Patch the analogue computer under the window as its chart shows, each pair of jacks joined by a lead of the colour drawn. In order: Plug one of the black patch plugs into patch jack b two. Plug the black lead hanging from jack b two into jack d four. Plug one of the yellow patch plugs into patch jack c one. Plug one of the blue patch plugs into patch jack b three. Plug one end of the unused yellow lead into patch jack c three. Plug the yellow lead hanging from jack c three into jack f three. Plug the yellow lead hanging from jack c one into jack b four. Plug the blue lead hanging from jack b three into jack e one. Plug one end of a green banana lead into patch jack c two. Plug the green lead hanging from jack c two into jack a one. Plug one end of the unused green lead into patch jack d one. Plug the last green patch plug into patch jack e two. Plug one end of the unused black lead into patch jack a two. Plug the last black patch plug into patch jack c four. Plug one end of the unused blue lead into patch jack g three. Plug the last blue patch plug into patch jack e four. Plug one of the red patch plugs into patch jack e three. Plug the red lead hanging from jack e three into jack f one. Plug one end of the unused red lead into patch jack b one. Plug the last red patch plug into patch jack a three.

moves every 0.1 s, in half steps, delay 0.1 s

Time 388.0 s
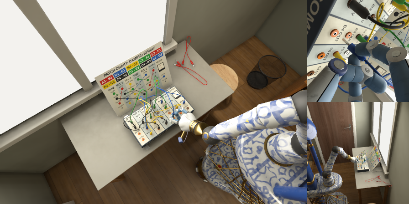C568 R530723322449566555455425549015t500528602i509499642m490499642e610616295

R505506491
R505504496
hold
R500500500
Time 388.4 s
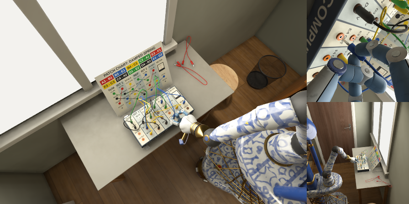C568 R531724320449566555455425549015t500528602i509499642m490499642e609616294

hold
hold
hold
R501502502
R499504503
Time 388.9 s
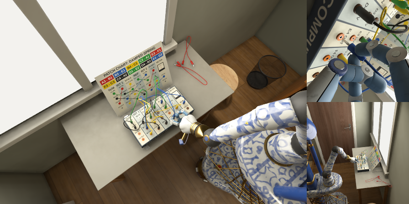C568 R531724320449566555455425549015t500528602i509499642m490499642e609616294

R500506500
R500506500
R500506500
R502506499
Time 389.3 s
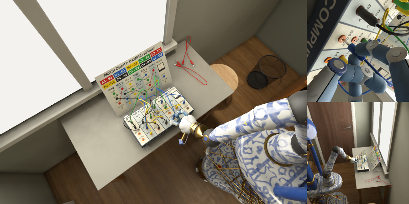C568 R531726320450566555455425549015t500528602i509499642m490499642e608617295

R505506498
R504506498
R502508499
R500512500
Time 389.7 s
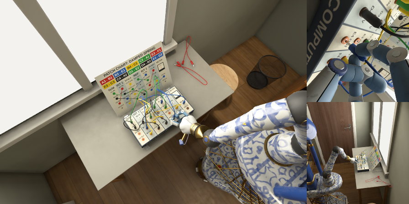C568 R532727320449566555455425549015t500528602i509500642m490500642e607617295

R500512500
R500512500
R500500500
hold
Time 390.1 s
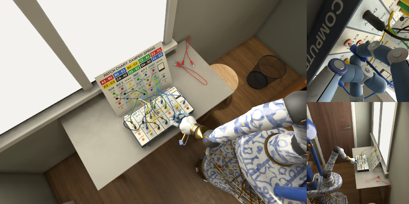C568 R532728320450566555455425549015t500528602i509501642m490501642e607618295

hold
hold
hold
hold
Ri500503498m500503498
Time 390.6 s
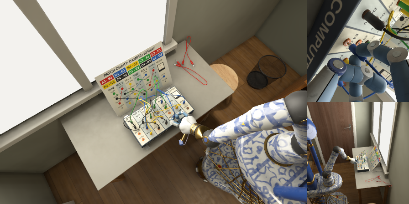C568 R532728320450566555455425549015t500528602i509501642m490501642e607618295

Ri512507499m488507499
Ri511507498m489507498
Ri513507499m489507498
Ri503503503m496504503
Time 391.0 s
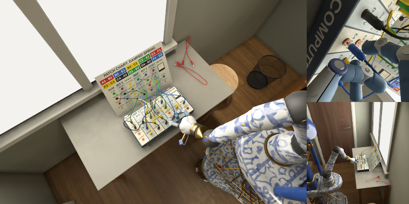C568 R532727320449566555455425549029t500528602i518506640m481506640e607618295

Ri497501505m503501505
Ri493499504m508499504
Ri495500503m506499503
hold
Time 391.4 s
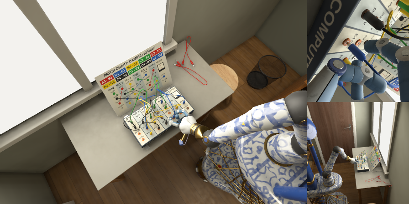C568 R532728320449566555455425549027t500528602i516508645m484508645e607618295

hold
hold
R502492499i499500500m501500500
R502486499
R502484499
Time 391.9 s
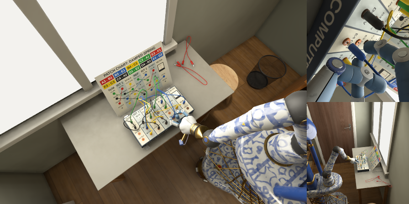C568 R532727320450566555455425549026t500528602i516509646m484508646e607617295

R502486499
R502490499
hold
hold
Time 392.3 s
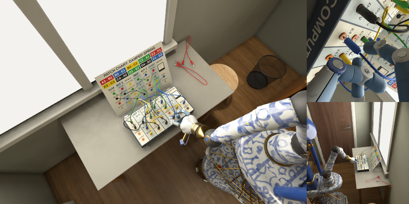C568 R532724320449566555455425549026t500528602i515509646m485508646e610616294

hold
Ri482489491m518490491
hold
hold
Ri484493490m516493490
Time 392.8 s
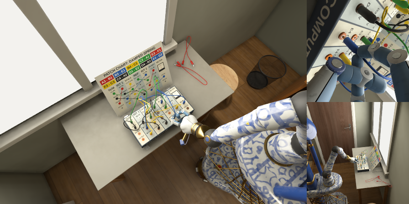C568 R532724320449566555455425549012t500528602i507502643m493502643e610616294

Ri481493487m519493488
hold
Ri482495488m517495489
Ri482495489
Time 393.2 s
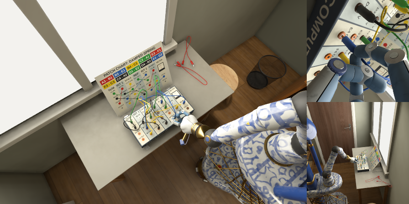C568 R532724320449566555455425549010t500528602i506500642m494500642e610615294

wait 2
R502512499
R500520500
R500524500
R500528500
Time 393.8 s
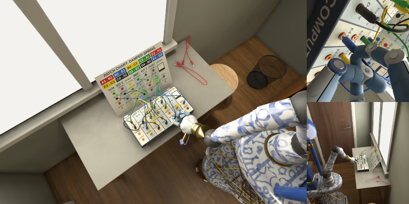C568 R532724320449566556456425548010t500528602i505501642m494501642e609616294

R500532500
R500530500
hold
R499526503
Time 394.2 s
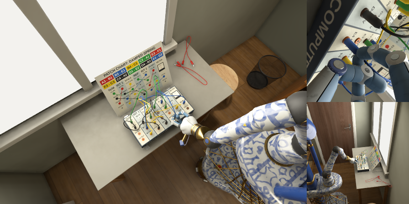C568 R532727319449565556456424548014t500528602i505506643m493506643e607618295

hold
hold
Ri499499498m503498496
Ri512507499m489506498
Rm488505498
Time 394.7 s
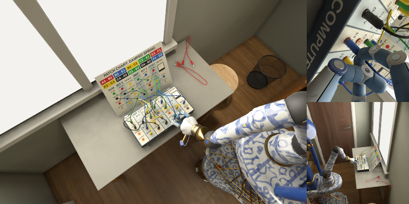C568 R533727319449565556456424548016t500528602i505508643m493508643e607618295

Ri514503499m486502498
Ri510503502m490502501
Ri502499503m500499504
Ri496497504m507496504
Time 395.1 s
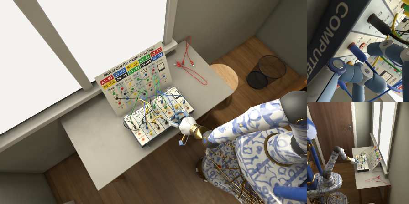C568 R532730320449566555455425549036t500528602i520514643m478513641e605619296

Ri495496503m507496503
Rm504497502
Ri498498501
hold
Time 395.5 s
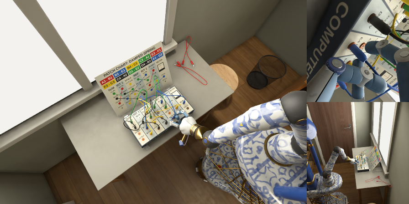C568 R532730320450566555455425549027t500528602i516510646m484509646e605619296

Ri499499500m501500501
R501498497
R510488489
R520472480
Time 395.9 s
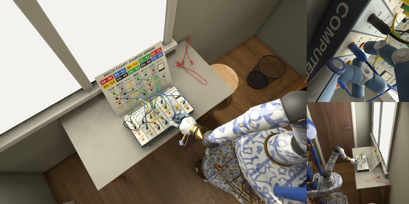C568 R533730319450566555455425549026t500528602i515509647m485509647e606619296

R525446473
R524424471
R519400478
R510382489
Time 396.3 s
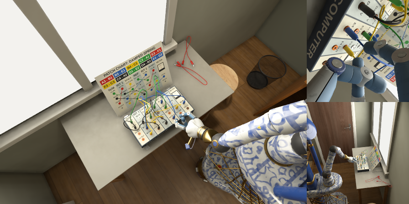C568 R538716314449566555455425549026t500528602i515509647m485509647e615611291

R505376496
R500374500
R500374500
R500376500
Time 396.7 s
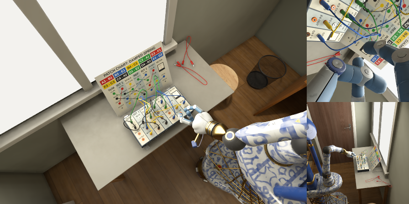C568 R539689313449566555455425549026t500528602i515509647m485509647e636602285

R500380500
R500386500
R500404500
R499428498
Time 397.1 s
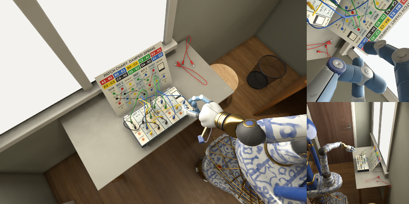C568 R539661313449566555455425549026t500528602i515509647m485509647e650599281

R498462501
R498488501
hold
hold
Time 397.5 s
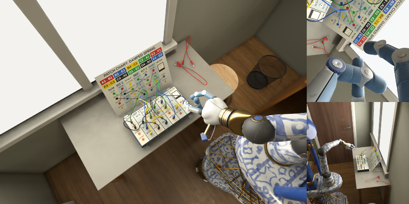C568 R538656313449566555455425549026t500528602i515509647m485509647e650599280

hold
B501506500
B504515500
B507526500
B510535501
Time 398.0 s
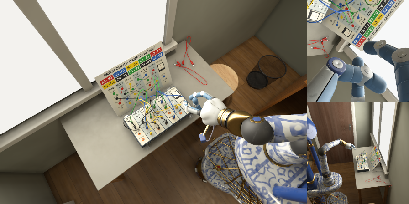C568 R534656311449566555455425548026t500528602i515509647m485509647e644599278

B511542501
B513548501
B514552500
B514552500
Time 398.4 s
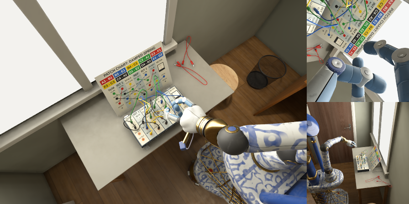C568 R518656305449566555455425548026t500528602i515509647m485509647e630599273

B513551500
B512547501
B511542501
R503498501 B510535500
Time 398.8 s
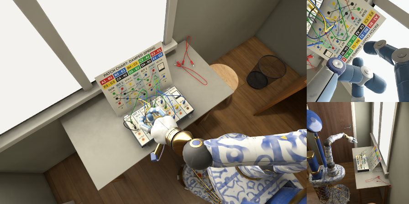C568 R494656296449566555455425548026t500528602i515509647m485509647e604599263

B507525500
B504515500
R503498501500500500500
hold
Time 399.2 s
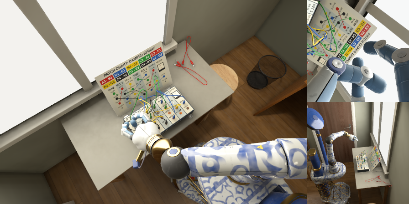C568 R485656292449566555455425548026t500528602i515509647m485509647e597599260

hold
hold
hold
hold
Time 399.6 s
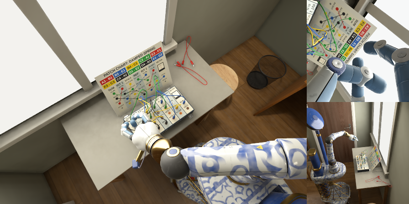C568 R485656292449566555455425548026t500528602i515509647m485509647e597599261

hold
R500504500
R500516500e500516500
R500530500e500534500
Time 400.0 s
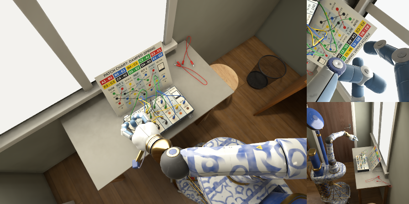C568 R485656292449566555455425548026t500528602i515509647m485509647e597599261

R500540500e500542500
R500550500e498542501
R500550500e498542501
R500546500e500542500
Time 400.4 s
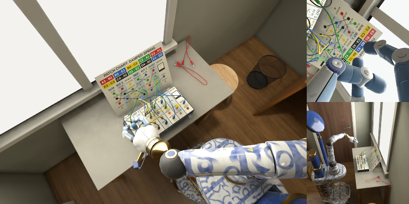C568 R485667292449566555455425548026t500528602i515509647m485509647e596607261

R502540499e500542500
R500538500e502542499
R501540502e500542500
R501542502e500542500
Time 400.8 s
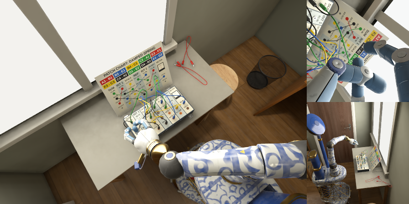C568 R485676292449566555455425548026t500528602i515509647m485509647e596617261

R500542500e500542500
R500540500e500542500
R500536500e502542499
R500526500e502540499
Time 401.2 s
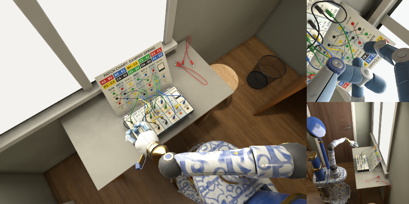C568 R485686292449566555455425548026t500528602i515509647m485509647e596628261

R500512500e502522499
hold
hold
hold
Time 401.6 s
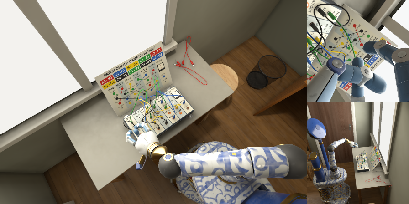C568 R485688292449566555455425548026t500528602i515509647m485509647e597631261

hold
R500482500497504503500
R500456500493508508500
R503428501484514514500
R507410510479522521500
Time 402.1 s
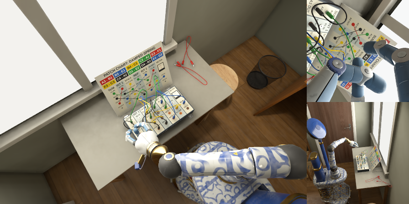C568 R485681292449566554460425553026t500528602i515509647m485509647e598631260

R524424539470530527500
R544456573464538532500
R555502594459542536500
R560542598457542537500
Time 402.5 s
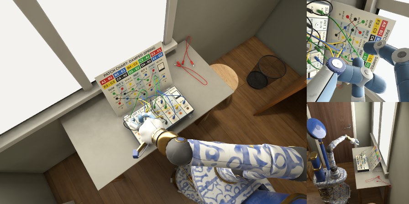C568 R490668301448568551487434574026t500528602i515509647m485509647e603631259

R562558599458544534500
R563560601458544534500
R560560600456544535500
R560560600456544533500
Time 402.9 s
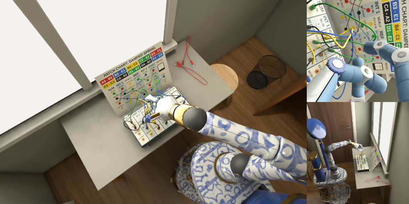C568 R503679323445570546529464589026t500528602i515509647m485509647e609631257

R560560598455544531500
R560558598454546529500
R560558598456546529500
R558560599456544529500
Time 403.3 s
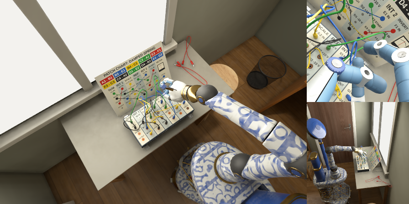C568 R518694348443572540565510575026t500528602i515509647m485509647e605631264

R560560598454546529500
R560558600453546528500
R558558599455546527500
R558560599454548525500
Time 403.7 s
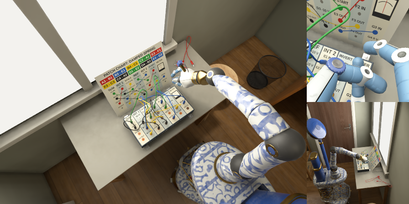C568 R529705367441573535579543544026t500528602i515509647m485509647e596632275

R560558600454546525500
R560558600456544524500
R560562600461538520500
R556562595469530514500e482564600
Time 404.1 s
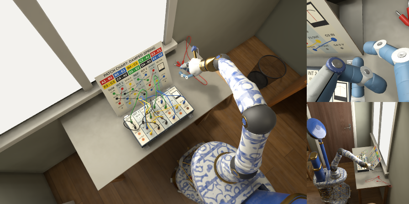C568 R542719390439573530576565496026t500528602i515509647m485509647e587641297

R546566578480522509500e490562586
R531566559488516508500e499554566
R507554536
R488538517
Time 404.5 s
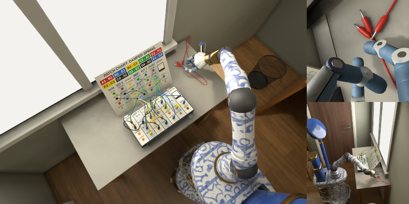C568 R552733407438573527567568471026t500528602i515509647m485509647e585655316

R486520504
hold
R499498498500500500500
R499498498
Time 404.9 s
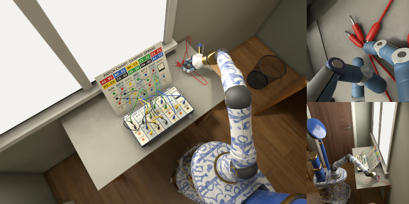C568 R551738410438573528567568470026t500528602i515509647m485509647e584658319

R497500499499502498500
R485498505495506494500
R470496511489512485500
R459498516486518478500
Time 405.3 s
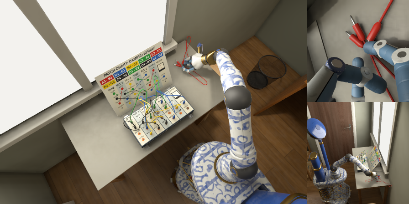C568 R548738410441576527568565466026t500528602i515509647m485509647e580659319

R455498516484522474500
R453498517483524472500
R455498516486522473500
R456504515490518478500
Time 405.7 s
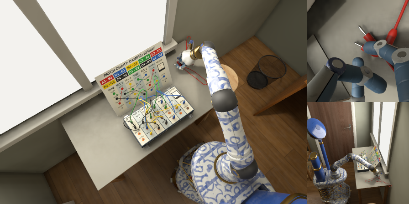C568 R539738414461589525572546448026t500528602i515509647m485509647e568667319

R465512514494514487500
R479524507498506495500
R493528499
R501518488
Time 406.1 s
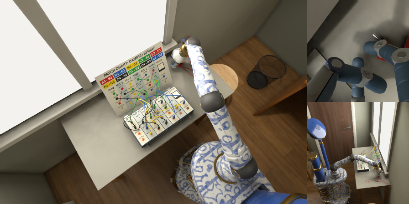C568 R533742416471593524572537441026t500528602i515509647m485509647e563673321

R503506477
R502504471m499501500
R497502469i500502501m497502501
R495502469i500504501m496503501
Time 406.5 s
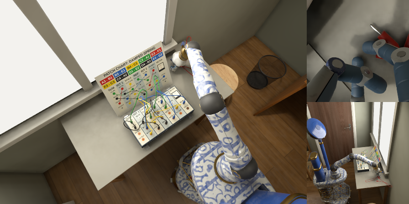C568 R533743412471593524571538441024t500528602i515507646m487507646e563669318

R494502468i500506501m495504502
R495502469i499508502m494505503
R495500474i500508502
R497484484i500508502m496505503
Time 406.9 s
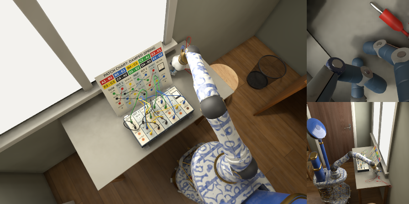C568 R532743405471592525571538441026t500528602i515509646m484509646e561664312

R506470495499496503500i501505501
R528472503501476513500i501498500m502499500
R551486506504458524500i501494499m504496498e565484532
R561494508510448533500i500495499
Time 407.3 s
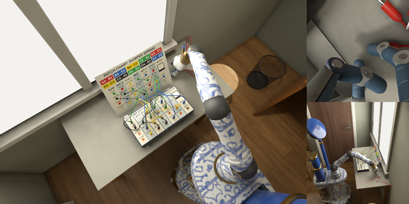C568 R534739403466591522574541447032t500528602i515514648m481513649e565660312

R561498508514446535500i499497499
R557496509515452533500m501499499
R547496507515462528500
R528498503510480517500
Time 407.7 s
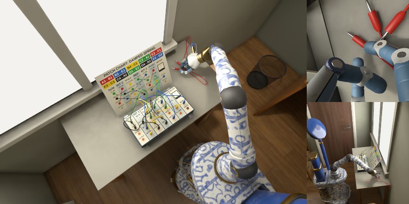C568 R547737405437577511575564484026t500528602i515509647m485509647e585661323

R510500502503494507500
hold
Ri500499500
R497500499500498500500
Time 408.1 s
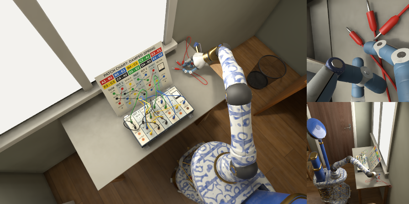C568 R549737405432573509572568490026t500528602i515509647m485509647e587662324

R486502502500492500500
R474504505499484498500
R468506506499484498500
R467506504500490500500
